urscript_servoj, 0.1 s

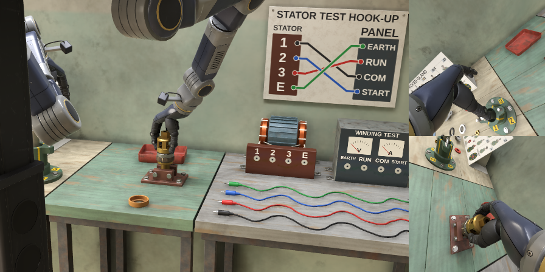R joints 13 96 -146 79 14 12 85, 493 -27 104, 0 0 -100, 35 94 0, 40, tips 16 20 124, 24 75 126, 6 76 126, -10 43 56, -22 41 51. L joints -57 31 88 129 -14 -94 -33, 397 284 221, 0 0 -100, -98 -22 0, 96, tips 15 12 123, 24 -105 124, 6 -106 125, -10 -40 66, -21 -39 59. Torso joints 687. Base. Camera -718 -680 548, 88 39 -28, 41 -91 3
servoj([0.2266, 1.6720, -2.5488, 1.3781, 0.2508, 0.2011, 1.4892]) # right
rq_move(148) # right
set_thumb([0.016, 0.020, 0.124]) # right
set_index([0.024, 0.075, 0.126]) # right
set_middle([0.006, 0.076, 0.126]) # right
set_ring([-0.010, 0.043, 0.056]) # right
set_little([-0.022, 0.041, 0.051]) # right
servoj([-0.9915, 0.5332, 1.5288, 2.2465, -0.2489, -1.6324, -0.5751]) # left
rq_move(0) # left
set_thumb([0.015, 0.012, 0.123]) # left
set_index([0.024, -0.105, 0.124]) # left
set_middle([0.006, -0.106, 0.125]) # left
set_ring([-0.010, -0.040, 0.066]) # left
set_little([-0.021, -0.039, 0.059]) # left
set_torso([0.687])
set_base([0.000, 0.000, 0.0000])

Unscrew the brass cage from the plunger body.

servoj([0.2185, 1.6562, -2.5400, 1.2924, 0.1364, 0.3649, 1.4629]) # right
rq_move(187) # right
set_thumb([0.014, 0.031, 0.122]) # right
set_index([0.023, 0.066, 0.124]) # right
set_middle([0.006, 0.067, 0.124]) # right
set_little([-0.021, 0.041, 0.051]) # right
servoj([-0.9899, 0.5347, 1.5242, 2.2480, -0.2520, -1.6351, -0.5745]) # left
set_index([0.023, -0.106, 0.124]) # left
set_ring([-0.010, -0.041, 0.066]) # left
set_torso([0.686])
set_base([0.000, 0.000, -0.0001])
